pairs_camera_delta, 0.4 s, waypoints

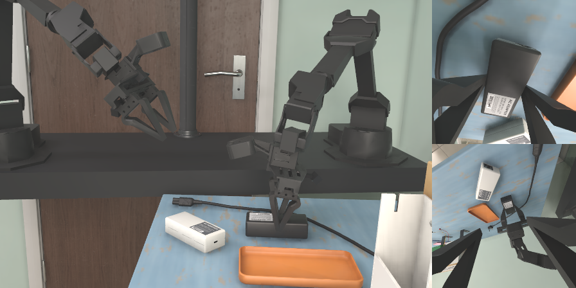R -87 -26 801, 68 73 6, 17 -24 95, 66. L 112 137 826, -16 96 24, -11 23 -97, 48. Camera 356, 2 -97 -24

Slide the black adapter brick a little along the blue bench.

R: position x=+0 y=+0 z=+0 rotation rx=-0.1 ry=+0.0 rz=-0.1 | L: position x=-2 y=+0 z=+0 rotation rx=+0.2 ry=+2.8 rz=+0.9 grip=-10
